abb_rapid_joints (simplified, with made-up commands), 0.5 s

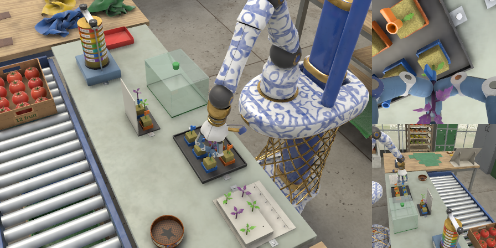R joints -19 25 5 121 -11 32 1, 433 139 95, 6 -4 -100, 86 51 3, 1, tips 0 -10 132, 8 4 132, -6 3 133. Torso joints 545. Base. Camera 909 907 1105, -32 -64 -70, -90 44 0
MoveAbsJ [-18.6,25.3,4.8,120.8,-10.8,32.0,1.3], v10, fine, tool0;
g_MoveTo 1.3;
Set_thumb [0.0,-10.3,132.3];
Set_index [7.7,4.4,132.4];
Set_middle [-6.1,3.1,132.7];
Set_torso [544.7];
Set_base [0.0,0.0,0.0];

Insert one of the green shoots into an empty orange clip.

MoveAbsJ [-18.5,25.0,4.8,120.8,-10.8,32.3,1.2], v10, fine, tool0;
g_MoveTo 23.7;
Set_thumb [0.0,-23.0,132.9];
Set_index [18.8,10.8,132.3];
Set_middle [-18.8,10.9,132.7];
Set_base [0.1,0.0,0.0];
